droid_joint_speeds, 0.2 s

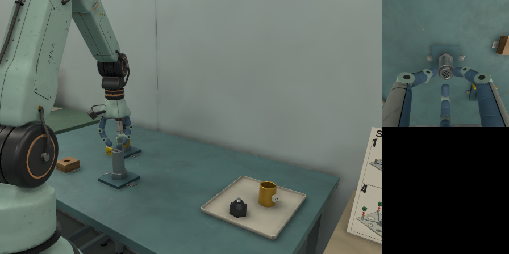R joints -20 15 114 -3 44 -32, 396 148 986, 0 1 -100, 58 81 0, 36, tips 0 -26 147, 22 13 146, -22 13 147. Torso joints 281. Base. Camera -324 -554 1349, 82 48 -30, 51 -86 1

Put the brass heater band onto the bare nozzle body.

[0.12, -0.15, 0.08, -0.01, -0.05, -0.20, 0.58, 0.000, -0.020, 0.000, 0.018, 0.010, 0.000, -0.018, 0.010, -0.001, 0.000, 0.000, 0.000, 0.00]
